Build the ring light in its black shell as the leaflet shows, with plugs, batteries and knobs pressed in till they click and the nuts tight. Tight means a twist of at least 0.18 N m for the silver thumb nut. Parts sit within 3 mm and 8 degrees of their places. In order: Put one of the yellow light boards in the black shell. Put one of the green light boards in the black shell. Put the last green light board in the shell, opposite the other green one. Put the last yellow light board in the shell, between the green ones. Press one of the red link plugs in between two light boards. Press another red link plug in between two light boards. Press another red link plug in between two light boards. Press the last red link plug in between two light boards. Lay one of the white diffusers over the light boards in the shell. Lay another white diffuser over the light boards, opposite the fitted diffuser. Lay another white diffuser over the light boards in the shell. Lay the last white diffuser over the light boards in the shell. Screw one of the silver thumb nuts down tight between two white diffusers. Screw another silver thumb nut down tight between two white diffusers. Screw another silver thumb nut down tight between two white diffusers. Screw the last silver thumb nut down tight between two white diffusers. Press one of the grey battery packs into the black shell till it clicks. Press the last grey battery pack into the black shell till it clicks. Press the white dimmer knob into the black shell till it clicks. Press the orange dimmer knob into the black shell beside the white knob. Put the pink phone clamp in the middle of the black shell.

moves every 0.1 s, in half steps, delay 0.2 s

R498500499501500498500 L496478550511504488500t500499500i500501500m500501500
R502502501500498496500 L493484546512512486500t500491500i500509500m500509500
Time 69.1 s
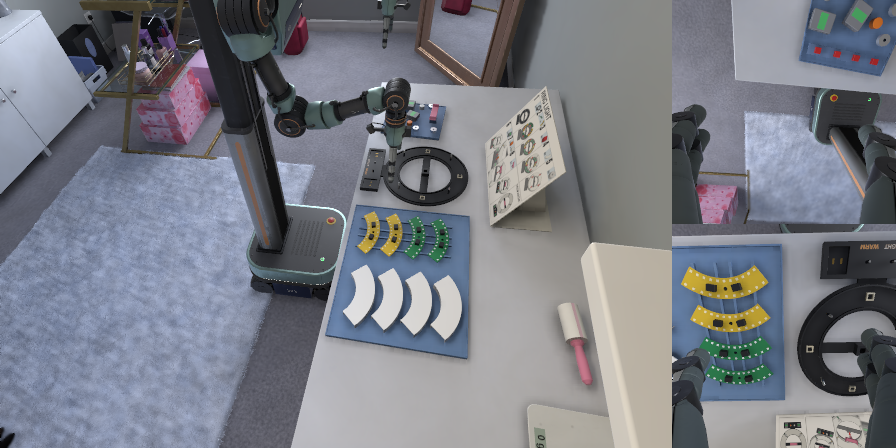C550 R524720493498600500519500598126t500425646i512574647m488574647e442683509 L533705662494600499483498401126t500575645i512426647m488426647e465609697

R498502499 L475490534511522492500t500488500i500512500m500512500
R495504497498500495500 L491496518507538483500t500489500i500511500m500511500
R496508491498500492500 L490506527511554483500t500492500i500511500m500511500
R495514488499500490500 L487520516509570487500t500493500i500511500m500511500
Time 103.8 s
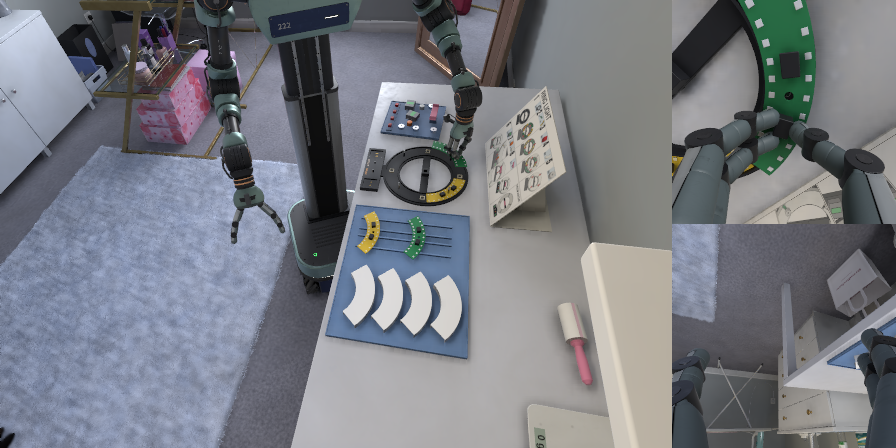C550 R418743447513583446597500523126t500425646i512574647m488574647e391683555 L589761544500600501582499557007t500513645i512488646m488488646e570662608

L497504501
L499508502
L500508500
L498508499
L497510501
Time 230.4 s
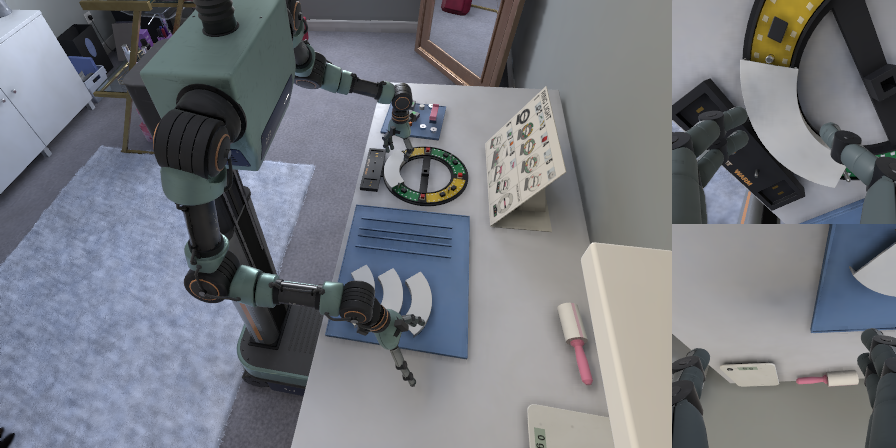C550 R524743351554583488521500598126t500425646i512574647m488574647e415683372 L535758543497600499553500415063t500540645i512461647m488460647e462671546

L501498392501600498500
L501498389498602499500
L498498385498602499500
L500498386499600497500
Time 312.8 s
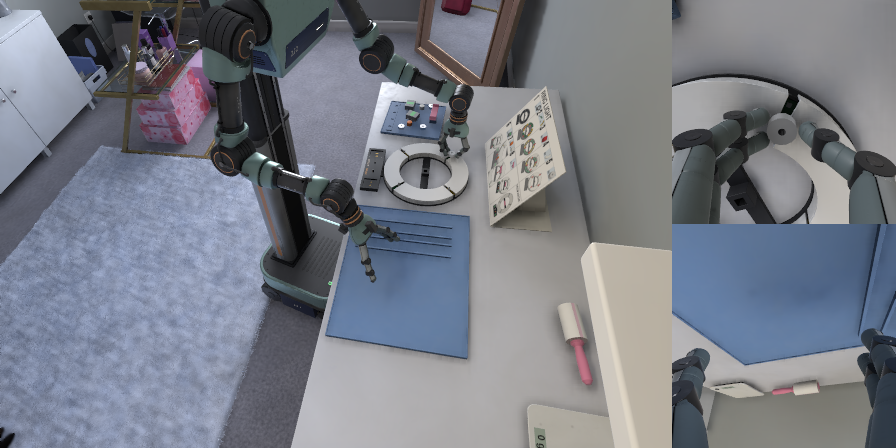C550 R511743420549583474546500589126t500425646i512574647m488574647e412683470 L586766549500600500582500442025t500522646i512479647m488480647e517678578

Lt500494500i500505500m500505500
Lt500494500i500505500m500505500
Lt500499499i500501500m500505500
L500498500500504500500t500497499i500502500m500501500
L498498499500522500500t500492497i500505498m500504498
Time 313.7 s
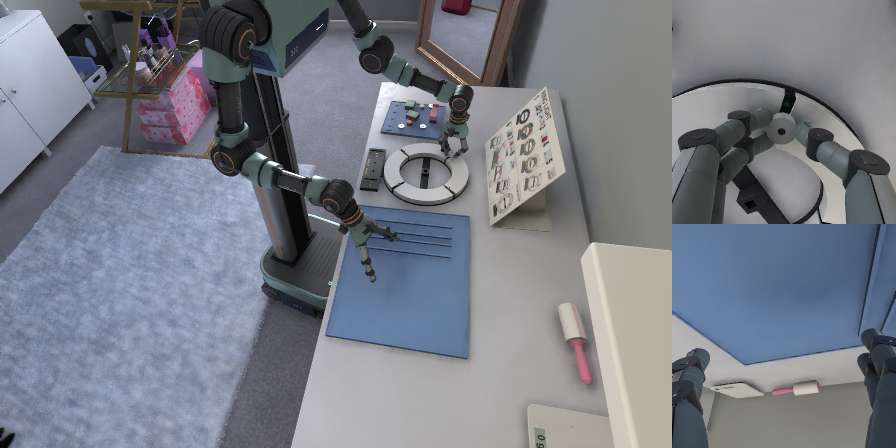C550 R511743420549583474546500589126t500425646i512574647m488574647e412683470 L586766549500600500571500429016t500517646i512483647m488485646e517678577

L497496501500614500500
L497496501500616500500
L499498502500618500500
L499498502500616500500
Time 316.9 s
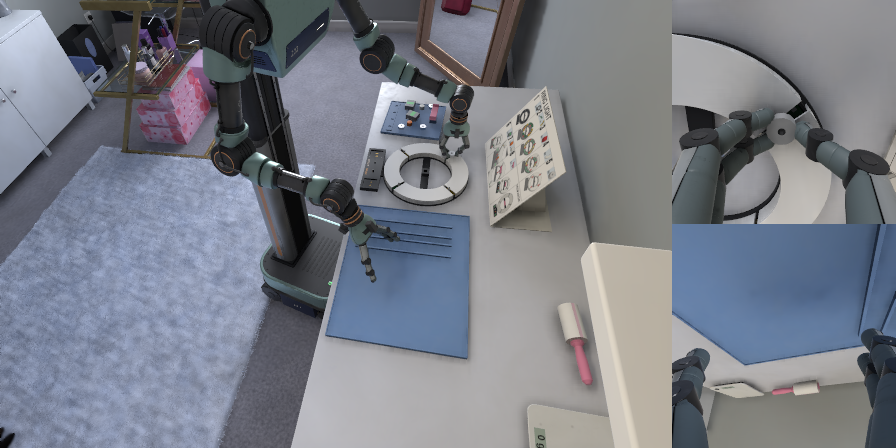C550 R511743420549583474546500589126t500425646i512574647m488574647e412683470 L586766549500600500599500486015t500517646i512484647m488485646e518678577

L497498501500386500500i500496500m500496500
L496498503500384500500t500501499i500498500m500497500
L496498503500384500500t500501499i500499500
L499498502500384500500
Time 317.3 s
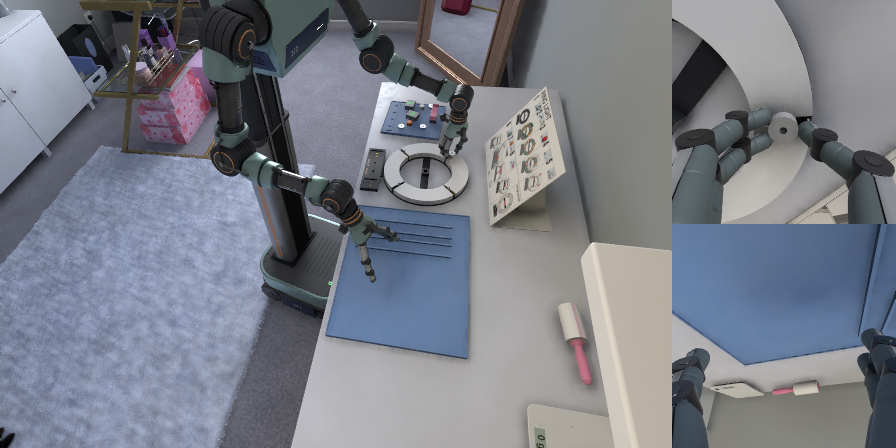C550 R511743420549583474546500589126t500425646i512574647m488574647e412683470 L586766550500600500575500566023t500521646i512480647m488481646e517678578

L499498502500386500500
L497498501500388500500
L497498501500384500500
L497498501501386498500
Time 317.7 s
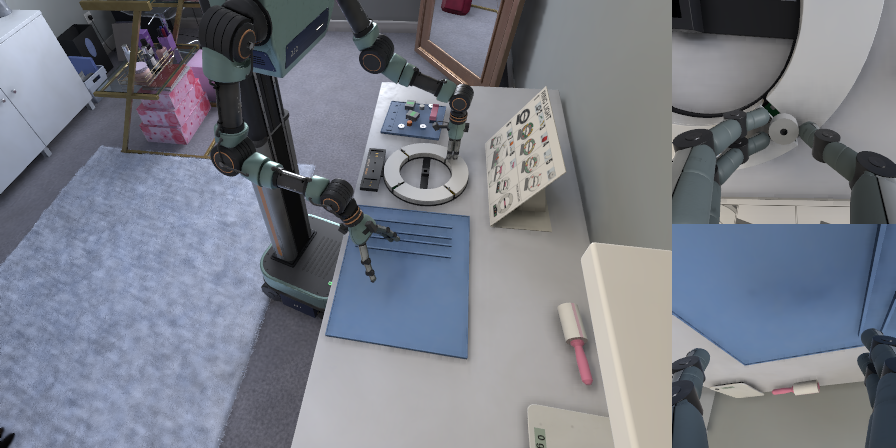C550 R511743420549583474546500589126t500425646i512574647m488574647e412683470 L586766550500600500511500599025t500522645i512479647m488480646e517678578

L497498501501388498500
L496498500498386499500
L498498499498384499500
L500498500500386500500
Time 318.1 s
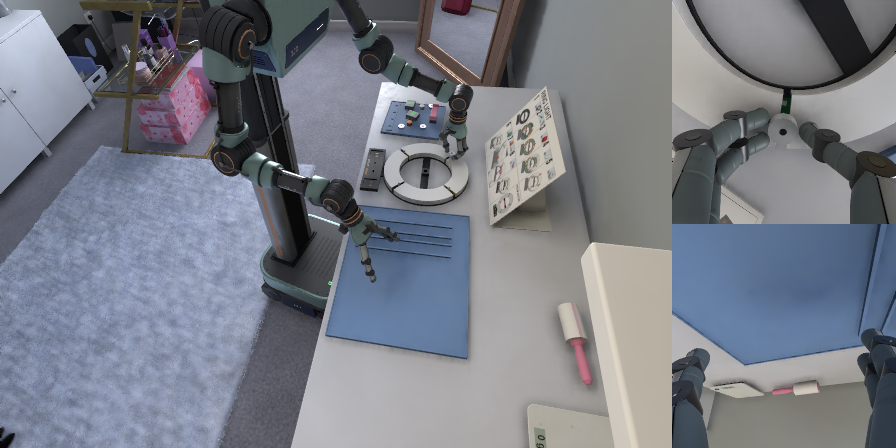C550 R511743420549583474546500589126t500425646i512574647m488574647e412683470 L585766550500600500425500566025t500522645i512479647m488480646e517678578

L500498500500386500500
L498498499500384500500
L498498499500384500500
L498498499500388500500
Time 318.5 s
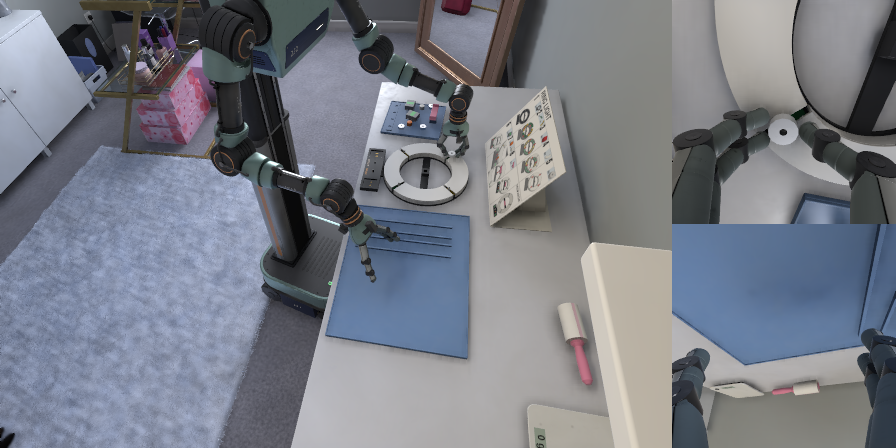C550 R511743420549583474546500589126t500425646i512574647m488574647e412683470 L586766550500600500401500487025t500522645i512479647m488480646e517678578

L497498501500386500500
L498498499500388500500
L500498500500384500500
L500498500501386498500
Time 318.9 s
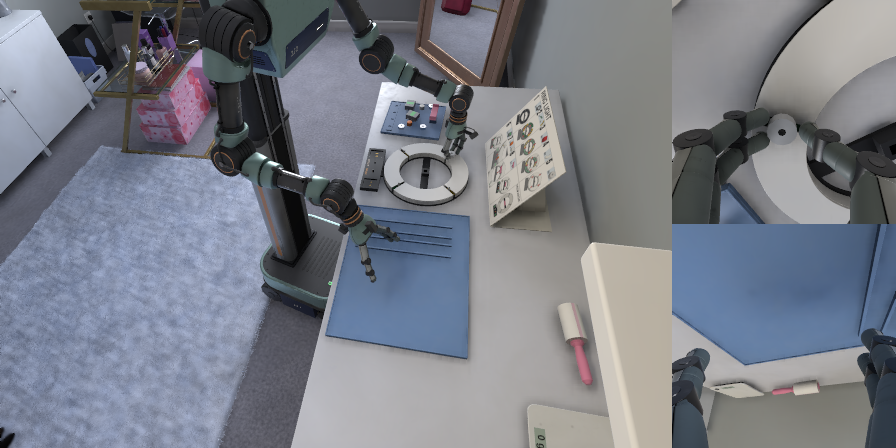C550 R511743420549583474546500589126t500425646i512574647m488574647e412683470 L585766549500600500444500417025t500522645i512479647m488480646e517678577

L499498502501386498500
L499498502498390499500
L499498502498422499500
L499498502500468500500
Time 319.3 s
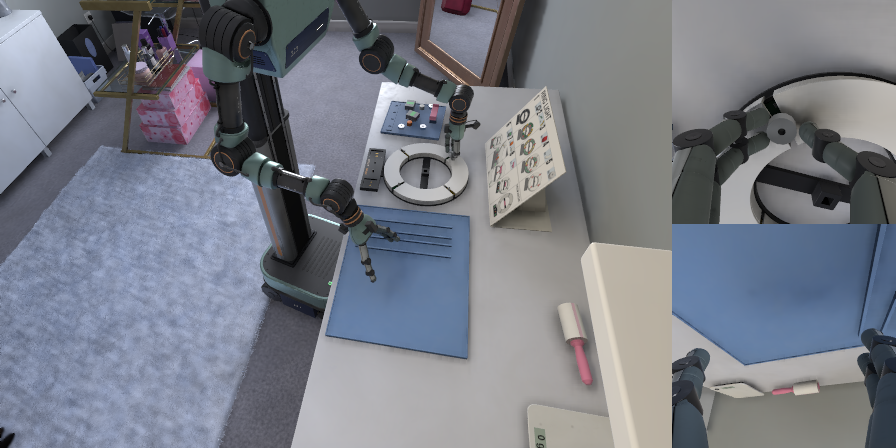C550 R511743420549583474546500589126t500425646i512574647m488574647e412683470 L586766549500600500525500403025t500522645i512479647m488480646e517678578

hold
hold
Lt500498500i500503499m500502500
Lt500496500i500506499m500505500
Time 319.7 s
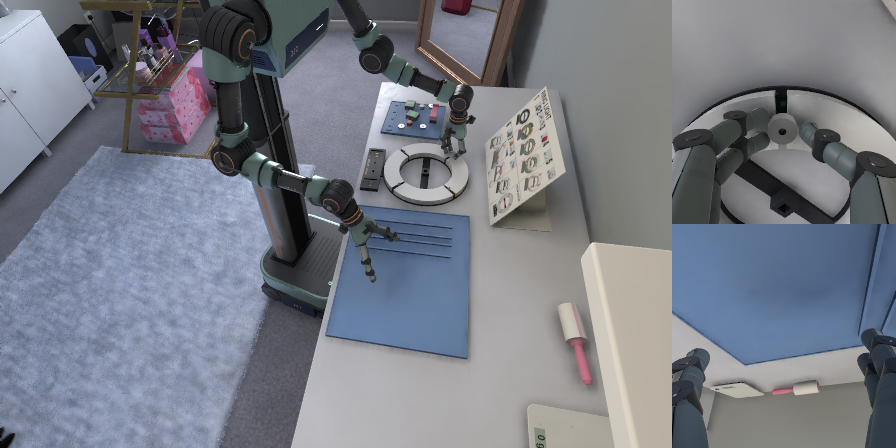C550 R511743420549583474546500589126t500425646i512574647m488574647e412683470 L586766549500600500547500412025t500522645i512479647m488480646e517678578

Lt500496500i500505500
Lt500496500i500504500m500505500
Lt500497499i500502499m500502499
Lt500487495i500509496m500510496
Lt500477489i500517492m500517492
Lt500474486i500519491m500520491
Lt500474487i500520492m500520492
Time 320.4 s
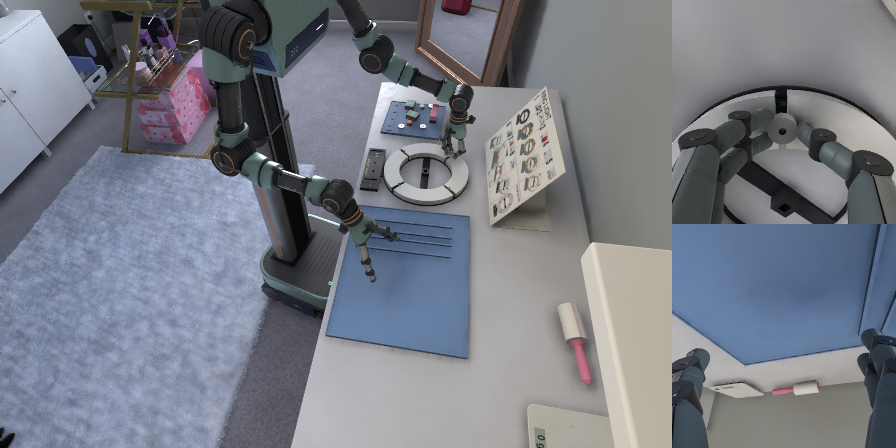C550 R511743420549583474546500589126t500425646i512574647m488574647e412683470 L586766549500600500547500412018t500519645i512484646m488484646e517678578

L497496501500510500500m500520492
L497496501500526500500t500475488
L497496501500552500500
L497496501500578500500
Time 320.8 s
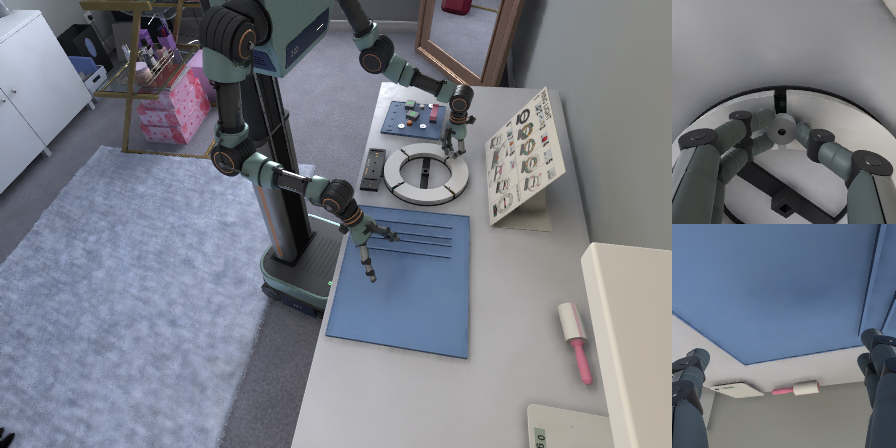C550 R511743420549583474546500589126t500425646i512574647m488574647e412683470 L586766549500600500542500409015t500517644i512484646m488485646e517678577

L497496501500590500500
L497496501500594500500
L497496501498594499500
L497496501498596499500
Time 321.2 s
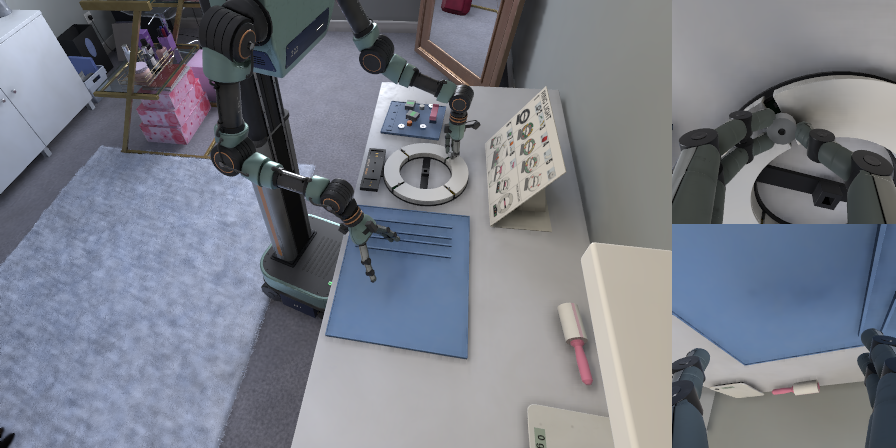C550 R511743420549583474546500589126t500425646i512574647m488574647e412683470 L586766549500600500487500401015t500517645i512485646m488485646e517678577

L497496501500596500500
L497496501500594500500
L497496501500596500500
L497496501500596500500
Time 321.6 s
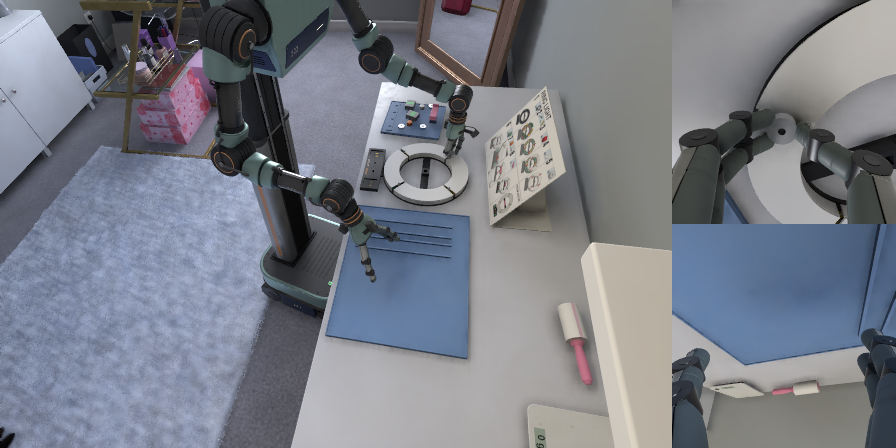C550 R511743420549583474546500589126t500425646i512574647m488574647e412683470 L585766549500600500425500434015t500517645i512484646m488485646e517678578

L498496499500594500500
L498496499500594500500
L498496499499594502500
L500496500499596502500
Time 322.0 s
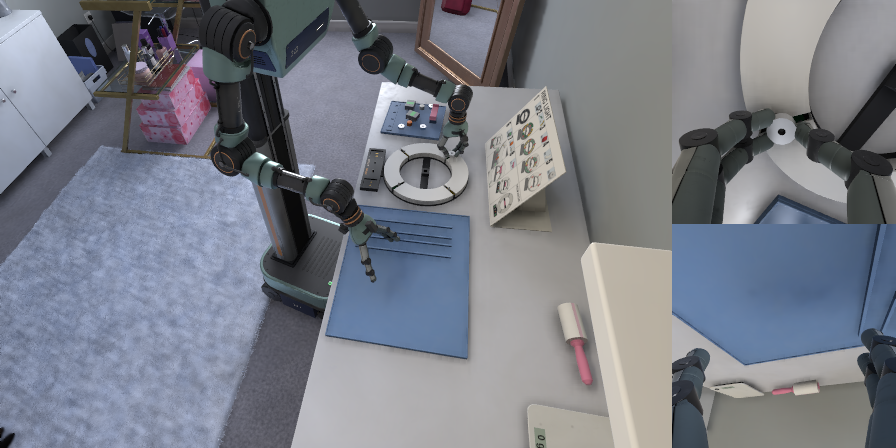C550 R511743420549583474546500589126t500425646i512574647m488574647e412683470 L585766550500600501401500489015t500517645i512484646m488484646e516678578

L500496500500596500500
L498496499500594500500
L498496499500594500500
L498496499500592500500
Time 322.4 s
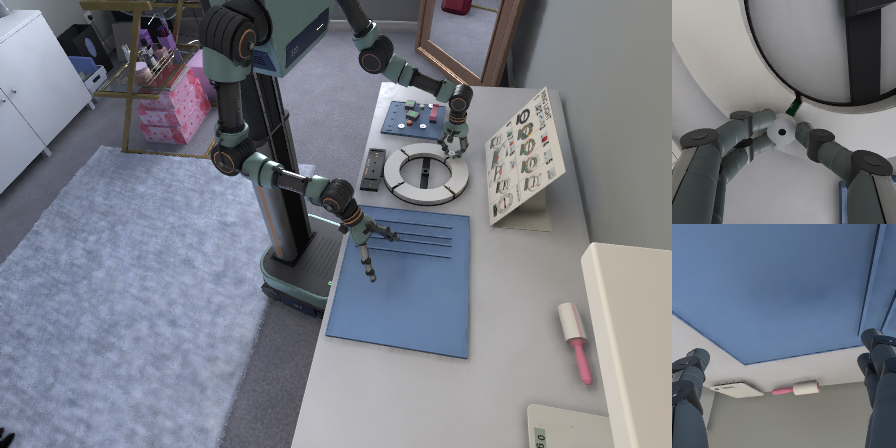C550 R511743420549583474546500589126t500425646i512574647m488574647e412683470 L585766550500600500423500564015t500517645i512485646m488485646e517678578

L498496499500580500500
L498496499500560500500
L498496499500550500500
L496496498500546500500
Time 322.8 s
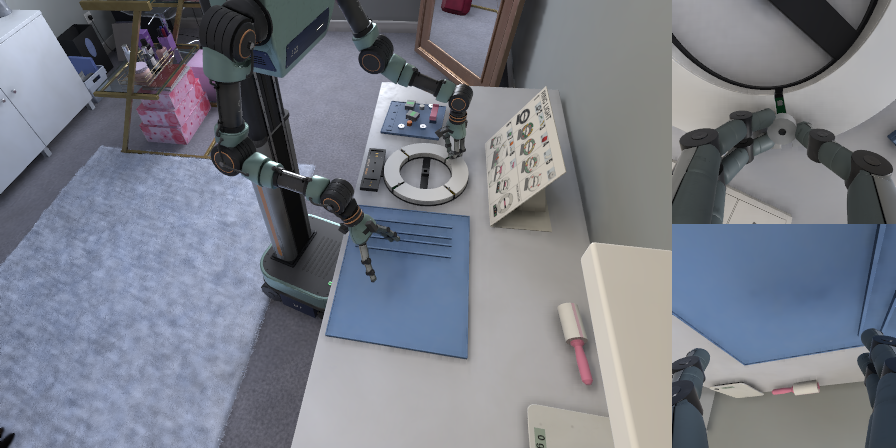C550 R511743420549583474546500589126t500425646i512574647m488574647e412683470 L586766550500600500474500596015t500517645i512485646m488485646e517678578

L496496500500544500500
L496496500500546500500i500521491m500516493
L496496500502546501500
L496496500502546501500
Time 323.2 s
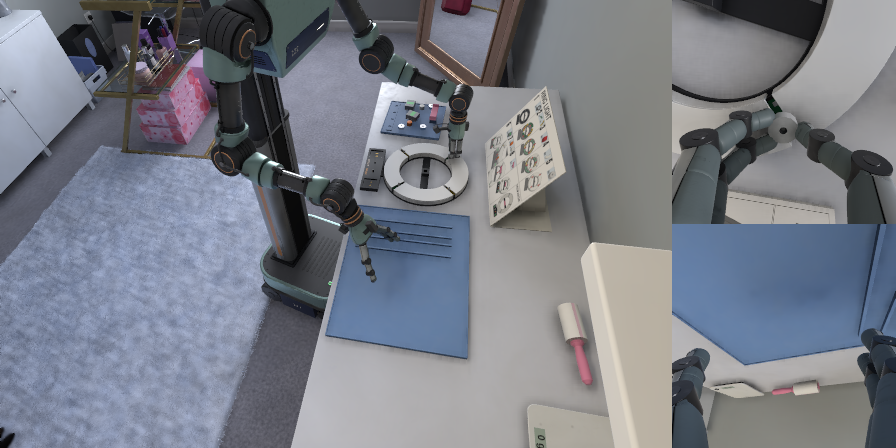C550 R511743420549583474546500589126t500425646i512574647m488574647e412683470 L586766550501600500508500600014t500517645i512484646m488487646e517678578

L496496500500546500500
L496496500499546502500
L496496500500544500500
L495496502500546500500
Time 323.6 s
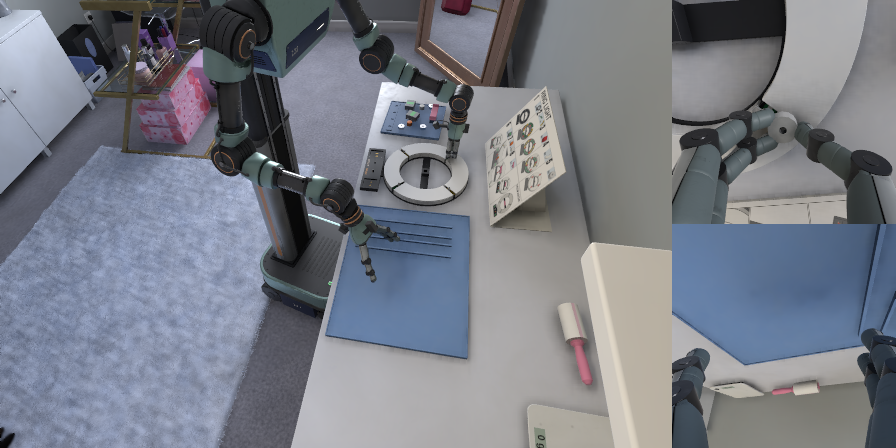C550 R511743420549583474546500589126t500425646i512574647m488574647e412683470 L586766550501600500537500593013t500517645i512484646m488488646e517678578

L495496502500538500500
L495496502502524501500
L495496502502516501500
L495498502500516500500
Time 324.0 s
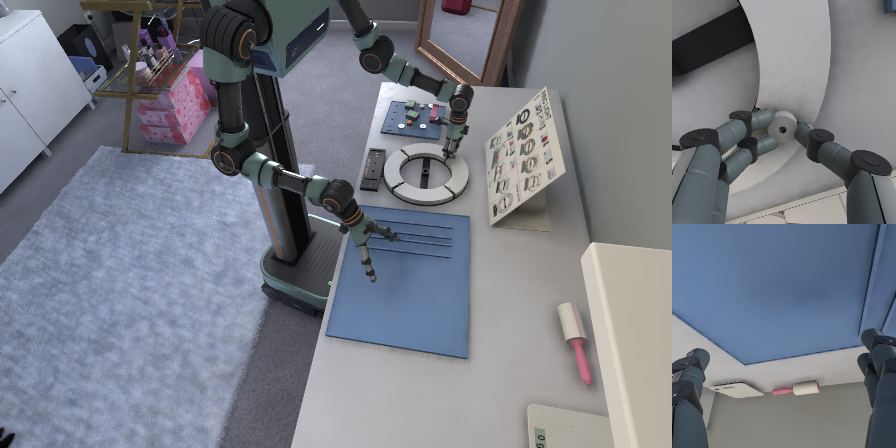C550 R511743420549583474546500589126t500425646i512574647m488574647e412683470 L586766550500600500565500576013t500517645i512484646m488489645e517678578

L495496502500516500500
L495496502500516500500i500522490m500513494
L495498502500516500500
L495496502500516500500
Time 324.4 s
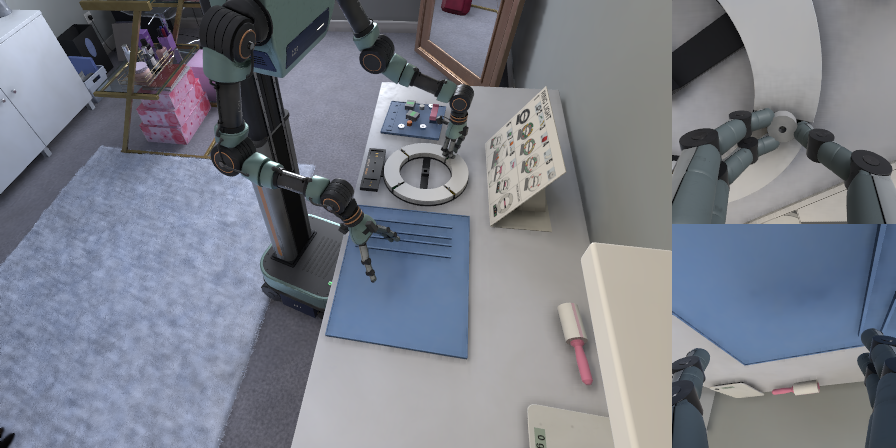C550 R511743420549583474546500589126t500425646i512574647m488574647e412683470 L586766549500600500573500568013t500517645i512484646m488489645e517678578

L497498501500498500500
L497498501500492500500
hold
hold
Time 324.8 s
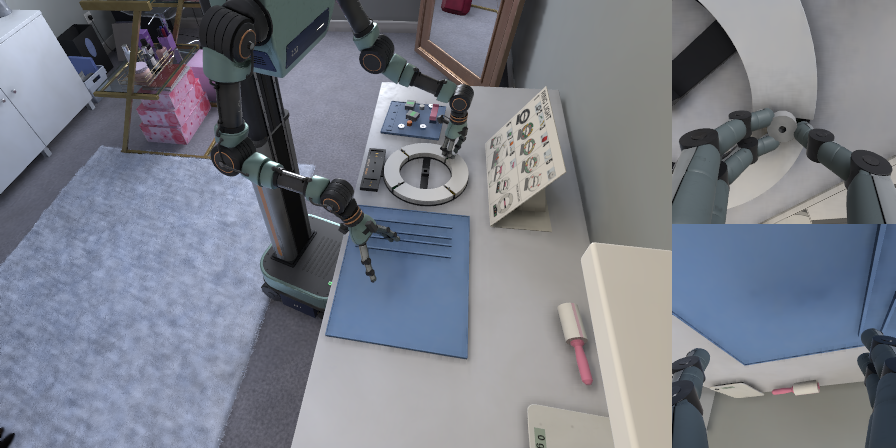C550 R511743420549583474546500589126t500425646i512574647m488574647e412683470 L586766549500600500576500565013t500517645i512484646m488489645e517678578

hold
Lt500479490i500519492m500511495
Lt500491496i500508497m500505498
L497496501t500501500i500499500m500499500
Lt500502500i500498500m500498500
Lt500503500i500497500m500497500
Lt500503500i500497500m500496500
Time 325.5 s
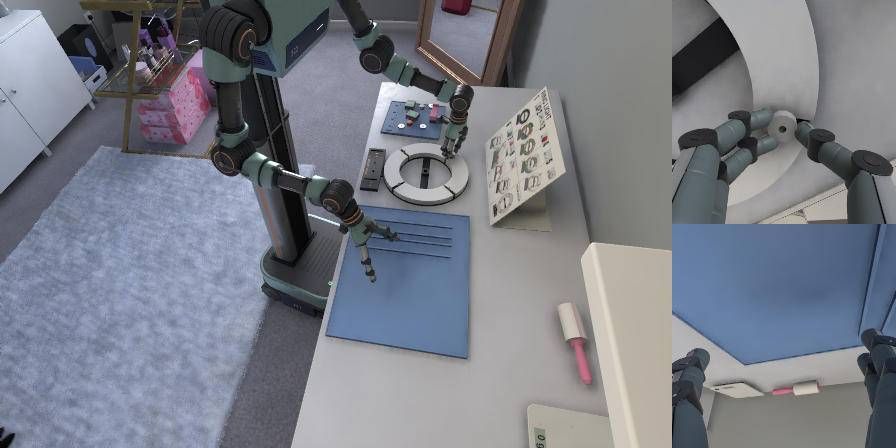C550 R511743420549583474546500589126t500425646i512574647m488574647e412683470 L586766549500600500575500566016t500518645i512482647m488488646e517678578

Lt500505500i500495500m500491500
Li500497500m500491500
Lt500502501m500494501
hold
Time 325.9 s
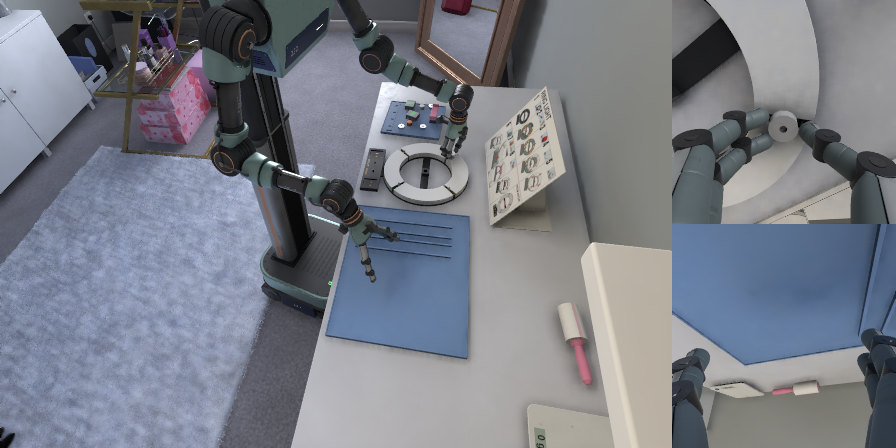C550 R511743420549583474546500589126t500425646i512574647m488574647e412683470 L586766549501600500575500566028t500524645i512478647m488480646e517678578

hold
L499492502
L499482502
L498464504500498500500
L497444510500492500500
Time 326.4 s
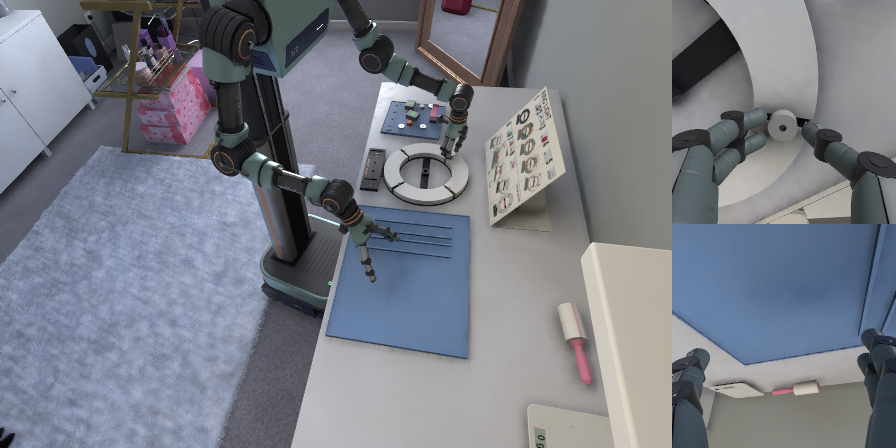C550 R511743420549583474546500589126t500425646i512574647m488574647e412683470 L586764550501600500575500566029t500524646i512477647m488477647e517678578

L496444537500464500500
L494460570500430500500
L492478595500406500500
L491492606499396502500
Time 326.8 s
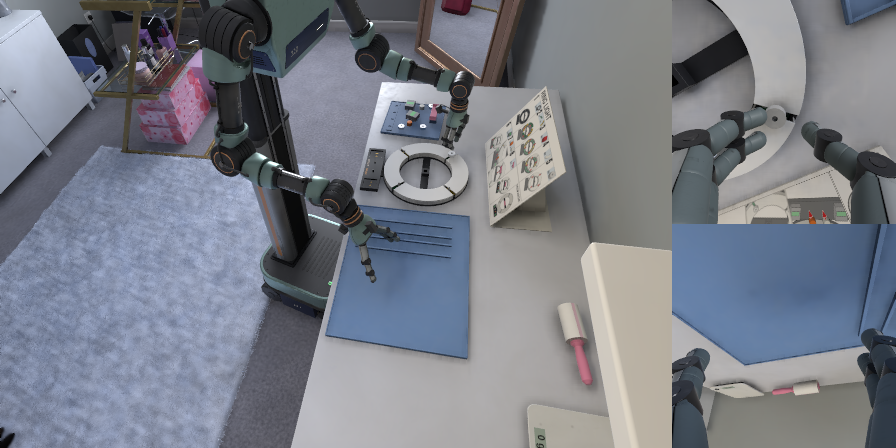C550 R511743419549583474546500589126t500425646i512574647m488574647e412683470 L586754557501600500555499583029t500524646i512477647m488477647e513680587

L491498606499394502500
L491498609500392500500
L491498606500390500500
L491498604500392500500
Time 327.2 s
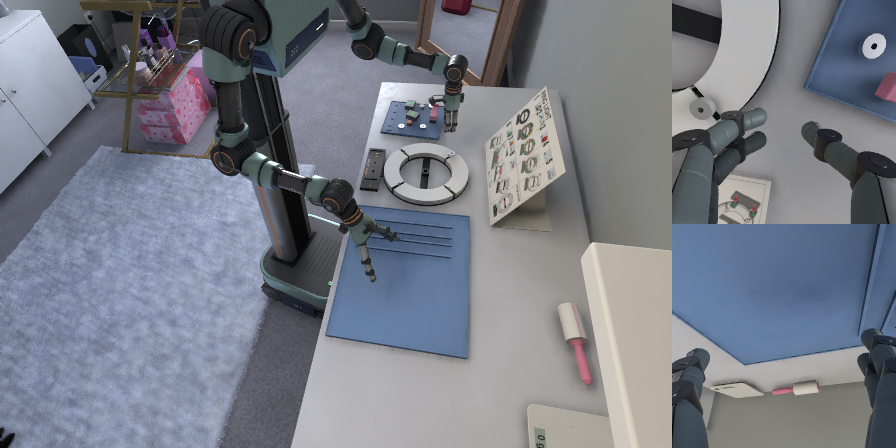C550 R511743420549583474546500589126t500425646i512574647m488574647e412683470 L584753580500600500480500598029t500524646i512477647m488477647e511677606

L491498602500394500500
L490498603500392500500
L492498600500392500500
L491498597500392500500
